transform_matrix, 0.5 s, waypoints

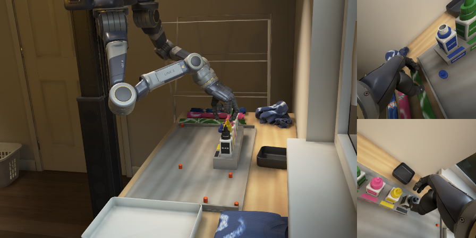R 485 -175 196, 0 0 -100, 100 -8 0, 37, tips 15 20 124, 24 72 125, 6 73 125, -10 41 64, -22 40 58. L 437 228 104, 0 0 -100, -100 6 0, 47, tips 15 -16 124, 24 -78 125, 7 -78 125, -10 -40 66, -22 -39 60. Base. Camera 652 -1601 674, -22 92 -32, 97 22 -5
right matrix: 0.076 0.997 -0.004 0.485 0.997 -0.076 0.001 -0.175 0.000 -0.004 -1.000 0.196; gripper: 0.037; thumb: 0.015 0.020 0.124; index: 0.024 0.072 0.125; middle: 0.006 0.073 0.125; ring: -0.010 0.041 0.064; little: -0.022 0.040 0.058
left matrix: -0.058 -0.998 -0.003 0.437 -0.998 0.058 0.000 0.228 0.000 0.003 -1.000 0.104; gripper: 0.047; thumb: 0.015 -0.016 0.124; index: 0.024 -0.078 0.125; middle: 0.007 -0.078 0.125; ring: -0.010 -0.040 0.066; little: -0.022 -0.039 0.060
base: 0.000 0.000 0.000

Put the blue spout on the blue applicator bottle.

right matrix: -0.225 0.974 -0.003 0.466 0.974 0.225 0.001 -0.287 0.002 -0.003 -1.000 0.223; thumb: 0.015 0.021 0.124; middle: 0.006 0.074 0.125; ring: -0.010 0.040 0.066; little: -0.021 0.039 0.060
left matrix: -0.001 -1.000 -0.004 0.429 -1.000 0.001 0.005 0.162 -0.005 0.004 -1.000 0.061; thumb: 0.015 -0.016 0.125; index: 0.024 -0.077 0.125; middle: 0.007 -0.077 0.125; ring: -0.010 -0.040 0.067; little: -0.022 -0.039 0.059
